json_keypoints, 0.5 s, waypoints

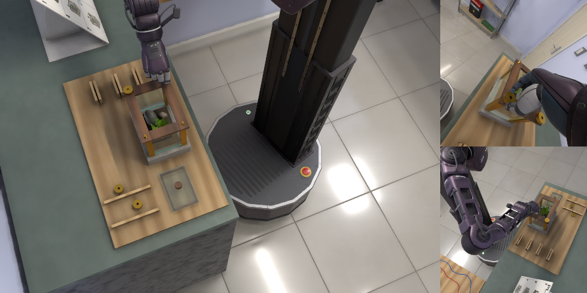R 363 -118 1040, -1 0 -100, 42 91 0, 9, tips 10 25 104, 16 55 106, 6 38 58, -8 34 52, -18 34 47. Base. Camera 697 476 2066, -28 -31 -91, -77 64 2
{"arm": {"points": [363.8, -118.4, 1159.5, 357.0, -131.7, 1039.6, 369.1, -105.3, 1039.5], "thumb": [9.7, 25.1, 104.4], "index": [15.5, 55.4, 105.6], "middle": [5.6, 38.2, 57.8], "ring": [-8.0, 34.3, 51.9], "little": [-18.1, 33.7, 46.8]}, "base": [0.0, 0.0, 0.000]}

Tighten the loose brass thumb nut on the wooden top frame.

{"arm": {"points": [363.6, -118.6, 1159.6, 355.0, -135.8, 1039.7, 370.7, -101.6, 1039.6], "thumb": [13.2, 19.1, 104.4], "index": [11.6, 60.5, 105.4], "middle": [5.6, 38.2, 57.0], "ring": [-8.1, 34.4, 51.7], "little": [-17.7, 33.7, 45.9]}, "base": [-0.3, -0.2, 0.000]}
